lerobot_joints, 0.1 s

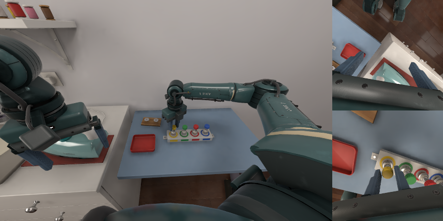R joints 85 58 -89 108 -94 87 43, 438 -265 86, 0 0 -100, 12 -99 0, 32. L joints 104 30 -80 116 -71 100 -91, 343 75 247, 0 0 -100, 0 100 0, 110. Torso joints 352. Base. Camera 106 -41 493, 70 -38 -61, -48 -88 0
{"right_j1.pos": 84.7, "right_j2.pos": 58.0, "right_j3.pos": -89.5, "right_j4.pos": 107.9, "right_j5.pos": -93.8, "right_j6.pos": 87.3, "right_j7.pos": 42.9, "right_grip.pos": 29, "left_j1.pos": 104.2, "left_j2.pos": 30.4, "left_j3.pos": -79.9, "left_j4.pos": 116.5, "left_j5.pos": -71.1, "left_j6.pos": 99.7, "left_j7.pos": -91.2, "left_grip.pos": 100, "t1.pos": 351.9, "forward.pos": 0.0, "left.pos": 0.0, "turn_left.pos": 0.0}

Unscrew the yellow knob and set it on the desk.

{"right_j1.pos": 83.6, "right_j2.pos": 58.0, "right_j3.pos": -88.1, "right_j4.pos": 107.8, "right_j5.pos": -94.1, "right_j6.pos": 87.9, "right_j7.pos": 70.8, "right_grip.pos": 29, "left_j1.pos": 104.1, "left_j2.pos": 30.4, "left_j3.pos": -79.9, "left_j4.pos": 116.5, "left_j5.pos": -71.1, "left_j6.pos": 99.6, "left_j7.pos": -91.2, "left_grip.pos": 100, "t1.pos": 351.9, "forward.pos": -0.2, "left.pos": 0.2, "turn_left.pos": 0.0}
